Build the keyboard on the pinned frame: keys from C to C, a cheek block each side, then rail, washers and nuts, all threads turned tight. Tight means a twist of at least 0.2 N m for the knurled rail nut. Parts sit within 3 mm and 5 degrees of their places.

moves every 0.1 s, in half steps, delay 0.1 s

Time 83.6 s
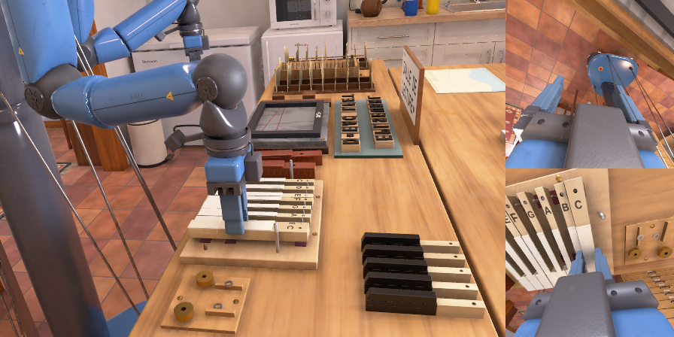C525 R488590391500600500482500402022e415537425 L455570557500600500517500402094e390536518

hold
hold
R500500500498500501510
R500500500498500501505
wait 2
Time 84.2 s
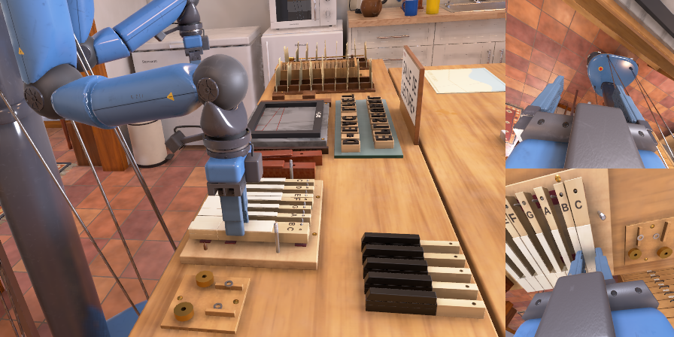C525 R488590391500600499482499402030e415537425 L455570557500600500517500402094e390536518

hold
hold
hold
hold
R500494500
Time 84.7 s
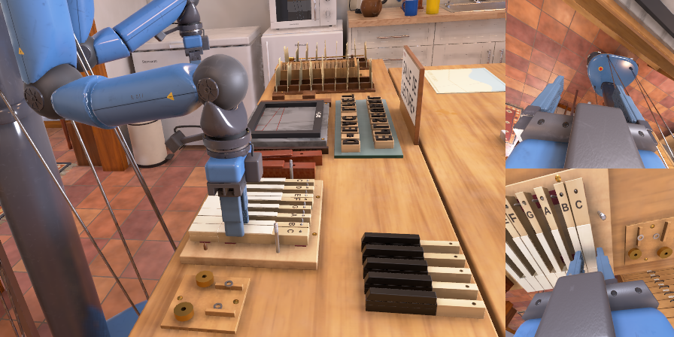C525 R488590391500600499482499402027e415537425 L455570557500600500517500402094e390536518

R500484500
R508468499500500500497
R518454498
R538454495
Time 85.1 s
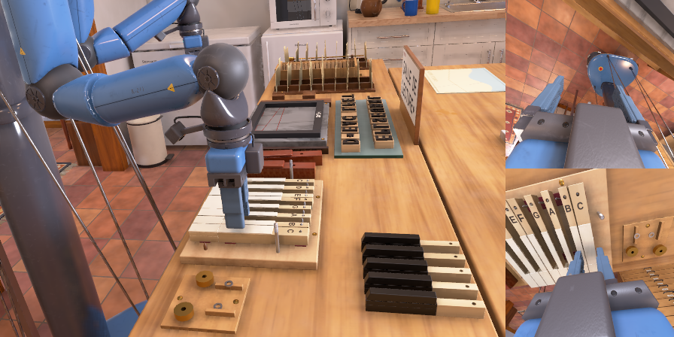C525 R489585391500600499482499402027e416537424 L455570557500600500517500402094e390536518

R562470490
R583486487
R597496486
R607498485
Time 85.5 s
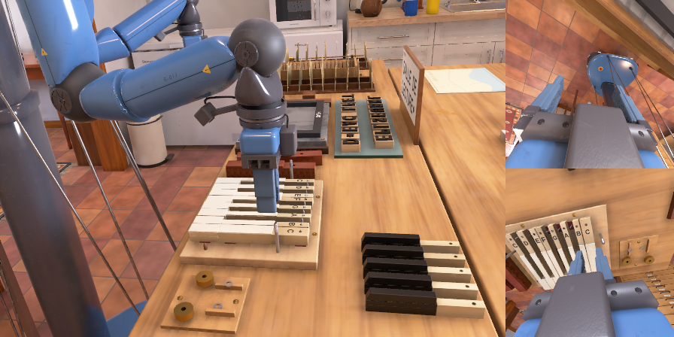C525 R503580389500600499482499402024e428537419 L455570557500600500517500402094e390536518

R608498487
R606498487
R602500487
R595500487
